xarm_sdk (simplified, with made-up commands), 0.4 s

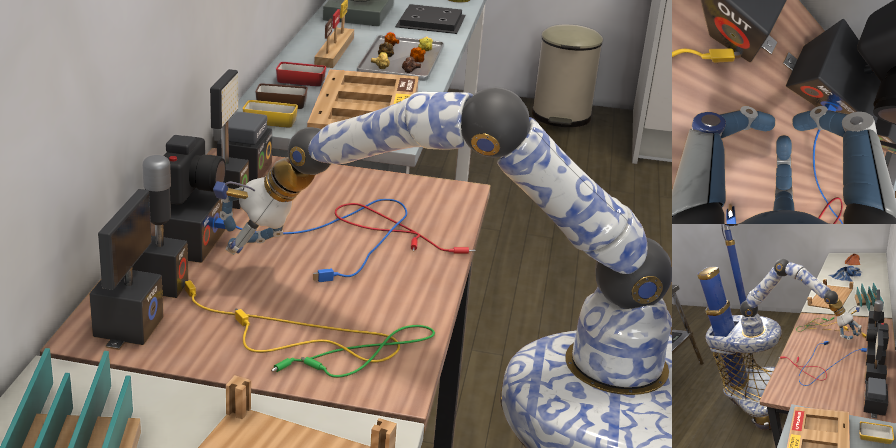R 713 -69 65, 56 -18 -81, -1 -98 21, 23, tips 0 -19 132, 17 9 133, -17 9 133. Base. Camera 176 1529 989, 20 -86 -47, -97 -24 3
arm.set_servo_cartesian([713.4, -68.7, 65.5, 165.1, -33.5, 7.9])
arm.set_gripper_position(136)
arm.move_thumb(0.0, -19.5, 132.2)
arm.move_index(17.0, 9.5, 132.6)
arm.move_middle(-16.6, 9.4, 132.5)
base.move(0.0, 0.0, 0.0)

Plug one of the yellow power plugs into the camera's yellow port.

arm.set_servo_cartesian([726.0, 19.4, 43.3, 165.5, -24.4, -0.5])
arm.set_gripper_position(137)
arm.move_index(17.4, 9.9, 132.2)
arm.move_middle(-16.5, 9.4, 132.6)
base.move(0.2, 0.0, 0.0)
